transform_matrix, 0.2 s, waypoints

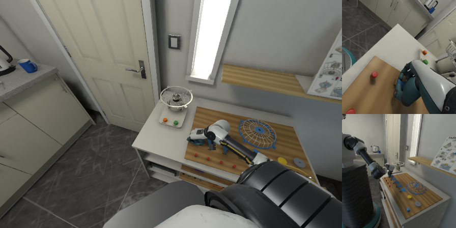R 336 -339 15, -3 -3 -100, 74 67 -5, 4, tips 17 34 106, 18 60 108, 6 45 63, -10 43 56, -22 42 51. Base. Head -26 47. Camera 69 -40 705, 60 -30 -74, -44 -90 0
matrix: -0.675 0.737 -0.032 0.336 0.737 0.674 -0.034 -0.339 -0.003 -0.047 -0.999 0.015; gripper: 0.004; thumb: 0.017 0.034 0.106; index: 0.018 0.060 0.108; middle: 0.006 0.045 0.063; ring: -0.010 0.043 0.056; little: -0.022 0.042 0.051
base: 0.000 0.000 0.000
head: -0.455 0.822

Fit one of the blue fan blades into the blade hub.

matrix: -0.674 0.738 -0.032 0.336 0.738 0.673 -0.034 -0.339 -0.004 -0.046 -0.999 0.016; gripper: 0.000; thumb: 0.019 0.040 0.104; index: 0.020 0.051 0.103; ring: -0.011 0.042 0.056
